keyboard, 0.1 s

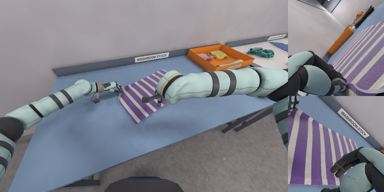R 68 353 287, 0 100 0, 0 0 100, 32, tips 13 17 104, 18 61 105, 4 62 105. L -157 448 445, 43 86 27, -74 51 -45, 0, tips 14 -35 105, 19 -42 105, 3 -40 106. Base. Head 0 36. Camera 1289, 0 74 67, 100 0 0

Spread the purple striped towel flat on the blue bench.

R> x1
